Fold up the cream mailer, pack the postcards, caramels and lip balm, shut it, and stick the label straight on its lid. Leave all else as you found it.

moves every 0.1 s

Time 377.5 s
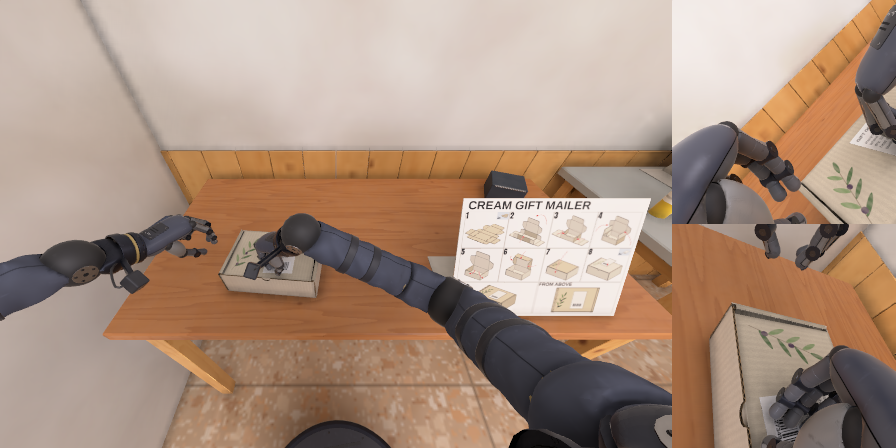C544 R459626340497600502423496563014t516532624i521561626m504561625r488561621l473564609e554605307 L420608344521590539456544422016t515469624i524438625m507438625r490460566l479461560e362554240 E492544

Rt501496501 L499500500
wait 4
Rt501497501
hold
hold
R501497499t500487501i500509500m500509500r500508500l500508500 L500500500t500509500i500491500m500491500
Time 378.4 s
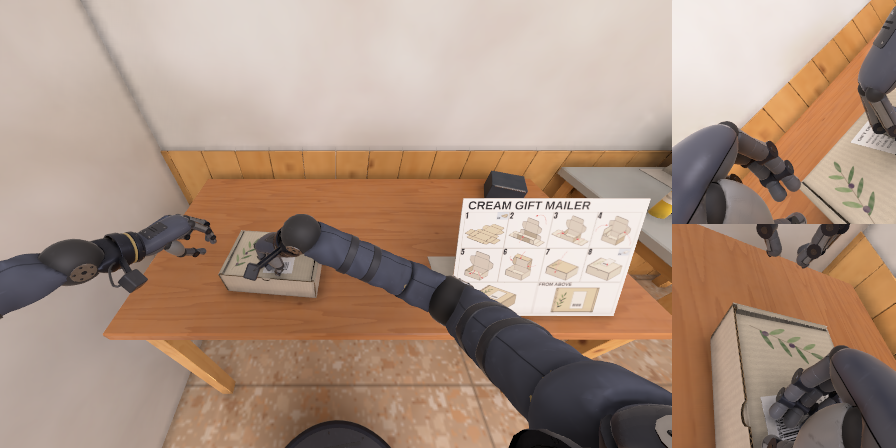C544 R459626340497600502423496563013t516533624i521561626m504561625r488561621l473564609e554605307 L420608344521590539456544422016t515469624i524438625m507438625r490460566l479461560e362554240 E492544

R502488499t500476500i500517500m500517499r500514500l500513500 Lt500517500i500483500m500482500
R512473499t500477499i500520500m500521499r500519500l499516500 Lt500518500i500482500m499482500
R524462498501502500500t499489499m500514500r500513500l500514500 L500499500500501500500
R536464498502505502500t499499499m500506500r500508500l500508500
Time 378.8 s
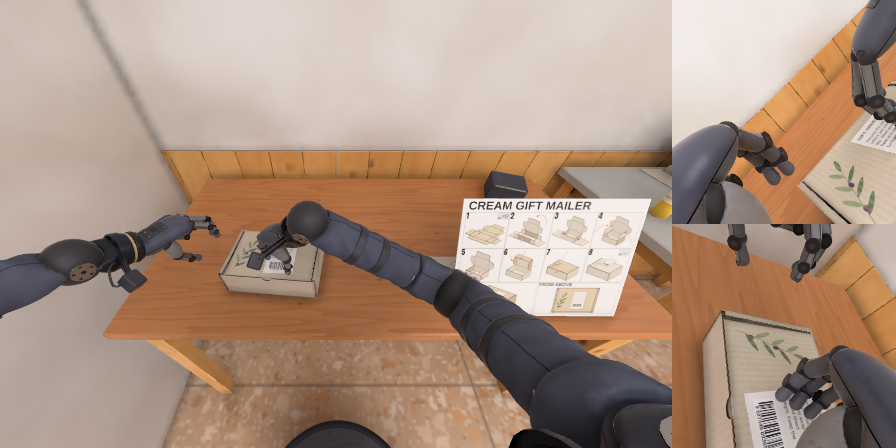C544 R465616339497600503424496564057t516509624i521580626m504581625r488580622l472581610e557602309 L420608344522590538456544422052t515486624i524419626m506420625r490460566l479461560e362553240 E492544

R544472498503508504500 Li500499500
R548478498504510504500t500502500 L501501499
R546482498504511504500
R529490499503507502500
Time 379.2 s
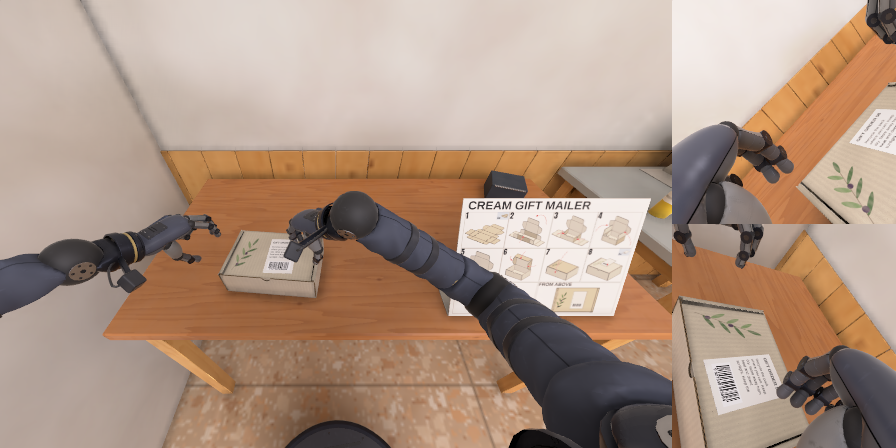C544 R484605339491599510434487574056t515512624i521582626m504582625r488582622l473584610e573602307 L420608344522590538455544422055t515488624i524418625m506419625r490460566l479461560e362553240 E492544

R510497499
R501500500
hold
hold
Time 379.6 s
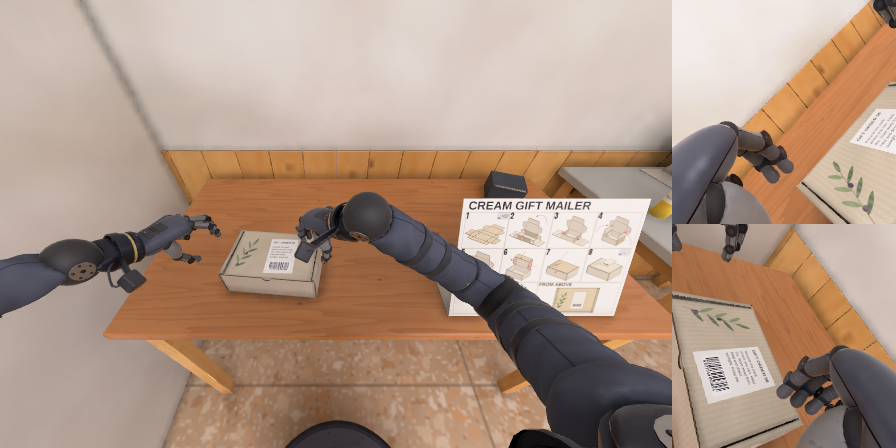C544 R486604339491599511435486575055t515512624i521582626m504582625r488582622l473584610e575602306 L420609344522590538456544422055t515488624i524418625m506419625r490460566l479461560e362553240 E492544

hold
hold
hold
hold
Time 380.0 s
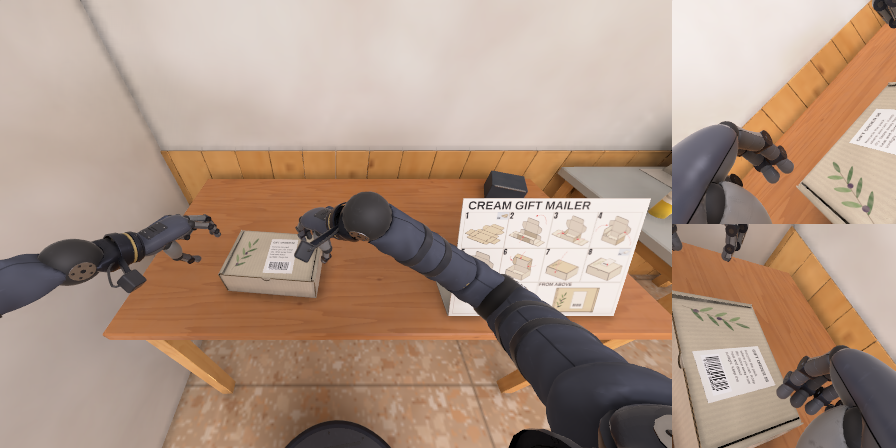C544 R486604339491599511435486575055t515512624i521582626m504582625r488582622l473584610e575602306 L420608344522590538456544422055t515488624i524418625m506419625r490460566l479461560e362553240 E492544

hold
R500500500
hold
hold
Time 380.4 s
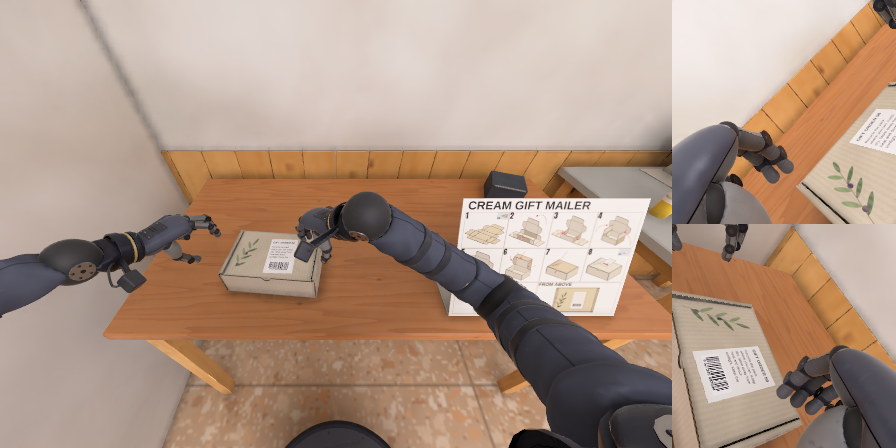C544 R486604339491599511435486575055t515512624i521582626m504582625r488582622l473584610e575602306 L420608344522590538456544422055t515488624i524418625m506419625r490460566l479461560e362553240 E492544

hold
hold
hold
